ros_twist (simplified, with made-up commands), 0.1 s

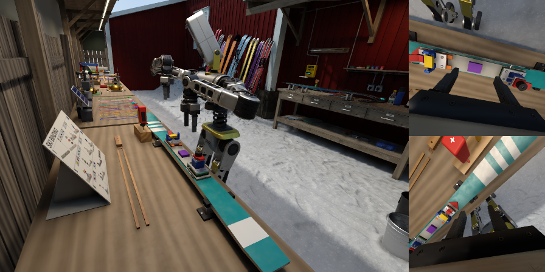R 284 -138 293, 0 0 -100, -52 -86 0, 49. L 284 232 216, -2 0 -100, -1 100 0, 80. Base. Camera 653 1053 515, -45 -82 -36, -89 46 6

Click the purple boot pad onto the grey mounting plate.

finished: true
